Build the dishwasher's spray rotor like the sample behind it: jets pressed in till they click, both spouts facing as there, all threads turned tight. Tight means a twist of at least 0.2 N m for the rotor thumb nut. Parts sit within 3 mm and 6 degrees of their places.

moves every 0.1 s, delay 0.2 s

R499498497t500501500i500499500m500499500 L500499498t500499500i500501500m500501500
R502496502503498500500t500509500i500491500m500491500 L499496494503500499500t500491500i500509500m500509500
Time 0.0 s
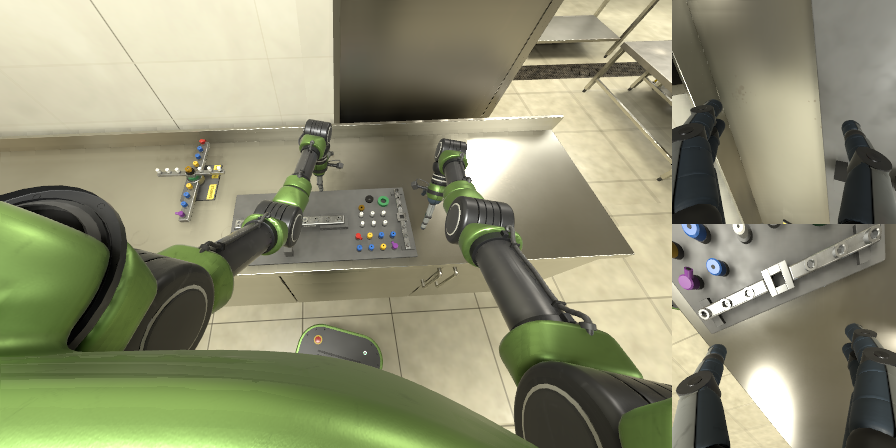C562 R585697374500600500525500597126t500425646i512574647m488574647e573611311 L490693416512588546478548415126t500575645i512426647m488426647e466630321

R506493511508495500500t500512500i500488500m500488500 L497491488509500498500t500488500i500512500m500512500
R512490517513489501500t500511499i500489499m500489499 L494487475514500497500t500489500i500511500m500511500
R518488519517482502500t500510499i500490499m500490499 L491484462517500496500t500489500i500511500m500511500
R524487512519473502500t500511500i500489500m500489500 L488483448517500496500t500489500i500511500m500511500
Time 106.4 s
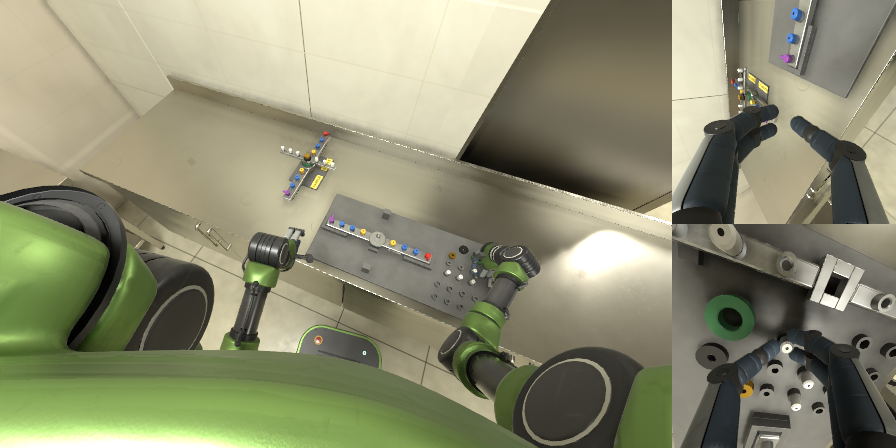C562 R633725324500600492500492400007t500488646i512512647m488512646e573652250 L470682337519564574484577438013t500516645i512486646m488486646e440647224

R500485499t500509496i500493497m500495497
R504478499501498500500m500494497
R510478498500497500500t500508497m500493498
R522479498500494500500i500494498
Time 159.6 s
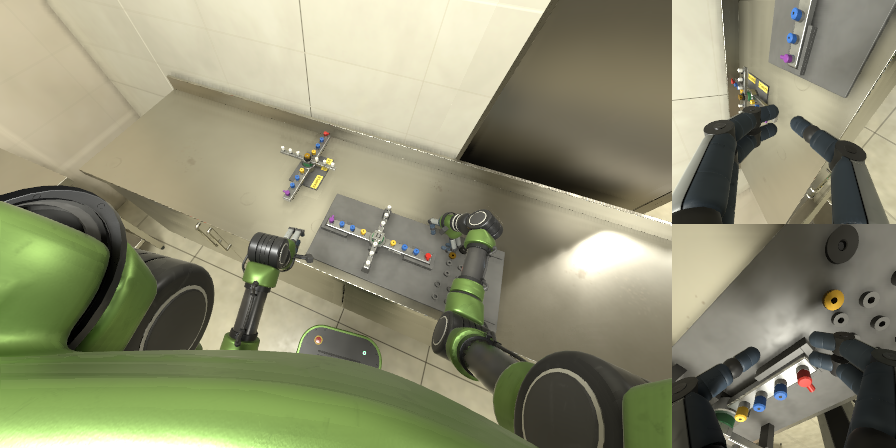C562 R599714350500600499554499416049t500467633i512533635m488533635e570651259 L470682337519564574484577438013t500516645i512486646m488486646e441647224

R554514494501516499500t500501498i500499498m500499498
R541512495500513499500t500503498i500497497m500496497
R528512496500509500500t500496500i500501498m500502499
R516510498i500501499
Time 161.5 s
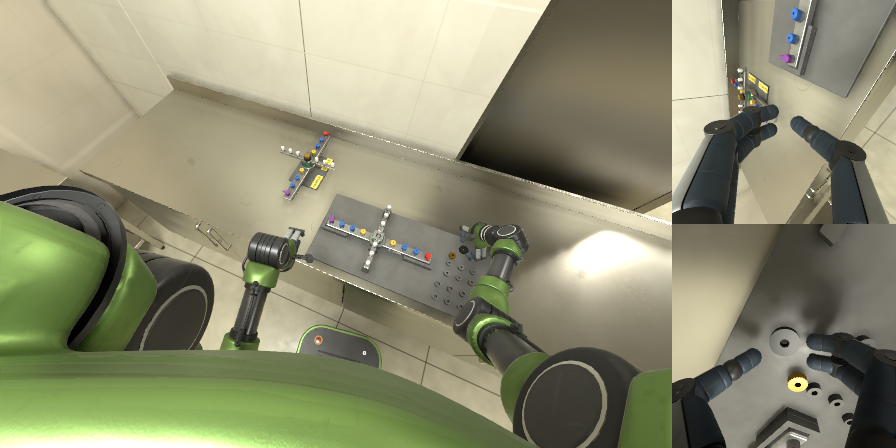C562 R630727347500600500526500403044t500469630i512530631m488530631e583646265 L470682337519564574484577438013t500516645i512486646m488486646e441647224

Rt500505500i500495500m500495500
Rt500505500i500495500m500495500
Rt500505500i500495500m500495500
Rt500500499i500495500m500500499
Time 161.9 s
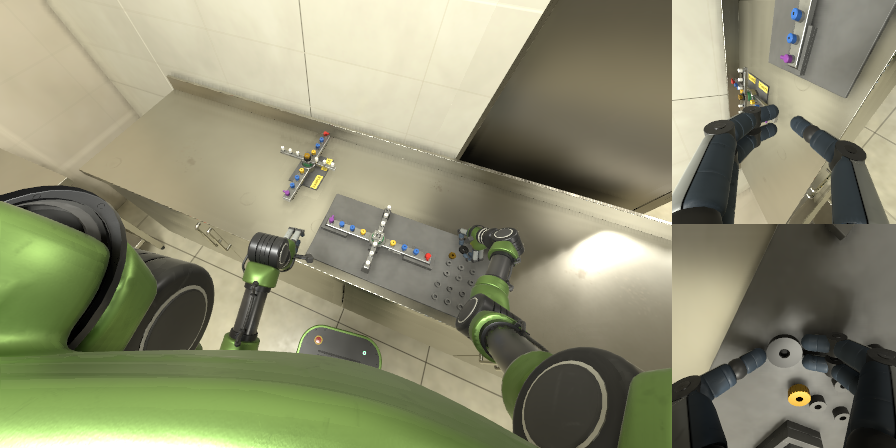C562 R630732347500600500526500404033t500475630i512524630m488524631e584645267 L470682337519564574484577438013t500516645i512486646m488486646e440647224

Rt500503498i500499499m500498499
Rt500508496i500496498m500494498
R499499499t500512494i500493497m500491497
R499497499t500509496i500494497m500493497
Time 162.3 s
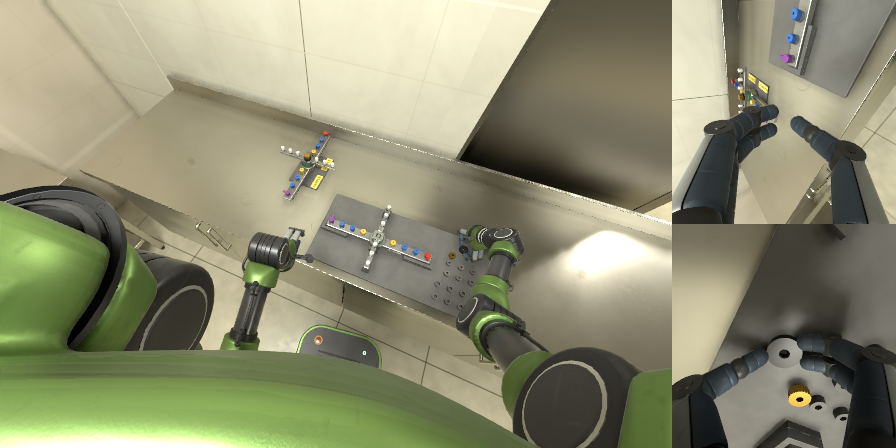C562 R630732347500600500526500404029t500476630i512521631m488523631e584645267 L470682337519564574484577438013t500516645i512486646m488486646e441647224

R499495499i500493497
R499493499t500506498
R500491499t500507497m500493498
R498488500t500509496i500494498m500493498
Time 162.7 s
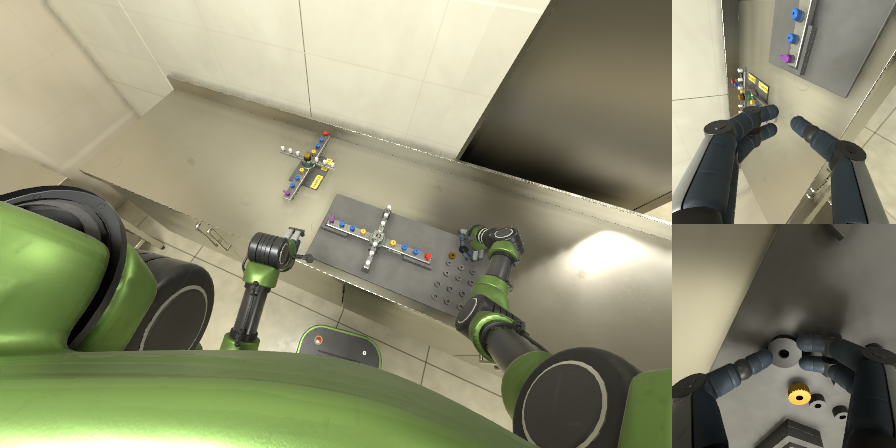C562 R630731347500600500526500403023t500480627i512520630m488521630e584645267 L470682337519564574484577438013t500516645i512486646m488486646e441647224

R490485500501499500500m500492498
R478482501501498500500t500510495i500493497m500492497
R460481502501495500500i500492496m500491496
R444481504501494501500t500511494i500491496m500490496
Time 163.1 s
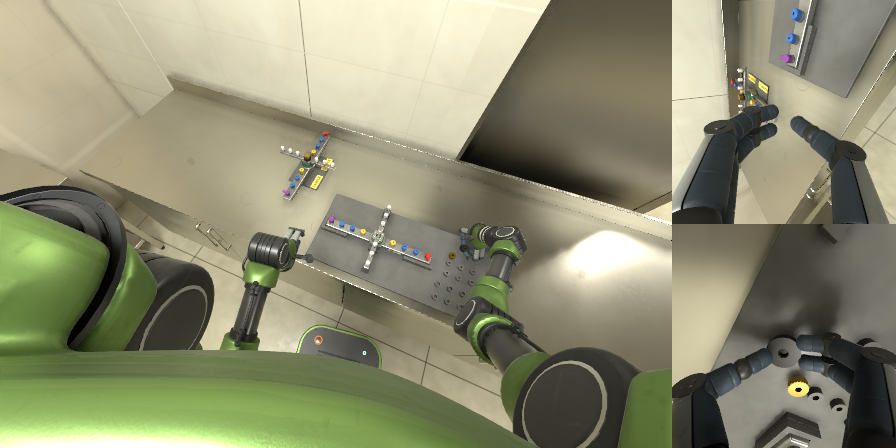C562 R629728347500600500526500404023t500480628i512520630m488521630e582646265 L470682337519564574484577438013t500516645i512486646m488486646e440647224

R429481506501492501500
R419479507502491501500
R412479508502490501500
R409479507502490501500
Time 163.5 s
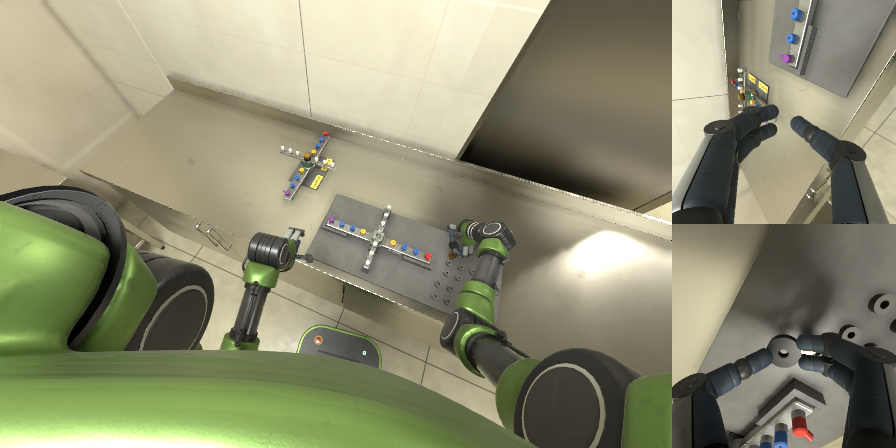C562 R617723348500600501531501405023t500480628i512520630m488521631e573650259 L470682337519564574484577438013t500516645i512486646m488486646e440647224

R409480508502490501500
R409480507502490502500
R413481507502490502500
R418483507502491502500
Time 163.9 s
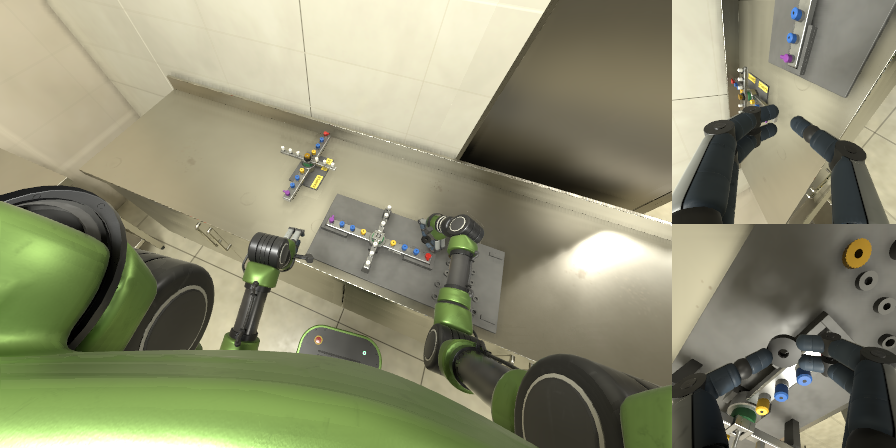C562 R584715351499600503543503410023t500480628i512520630m488521631e564653252 L470682337519564574484577438013t500516645i512486646m488486646e441647224

R428486506502492502500
R439489505501493502500
R453494503501494502500
R465497503
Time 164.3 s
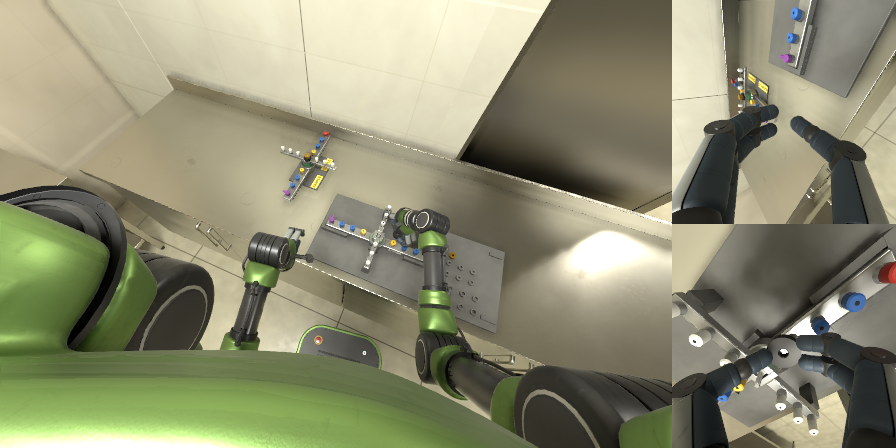C562 R557709354498600505552506415023t500480628i512520630m488521631e559653250 L470682337519564574484577438013t500516645i512486646m488486646e441647224

R480499501501498501500
hold
hold
R499500499
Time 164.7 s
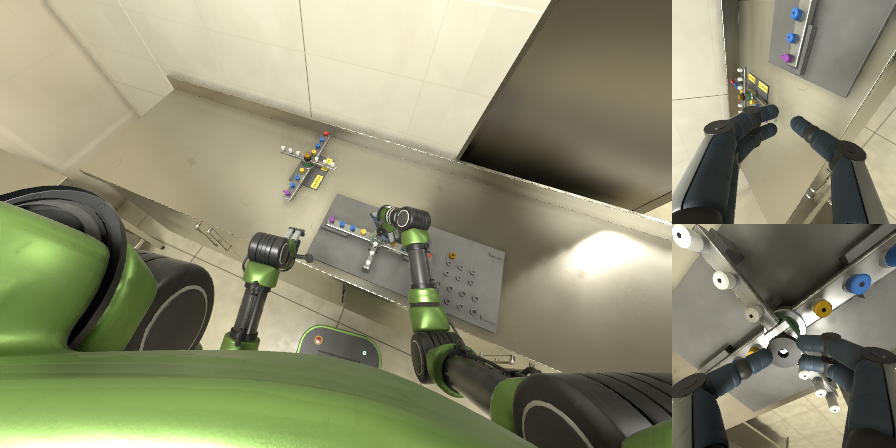C562 R543708355496600506556507418023t500480628i512520630m488521631e557653251 L470682337519564574484576438013t500516645i512486646m488486646e441647224

hold
hold
R500499499
hold
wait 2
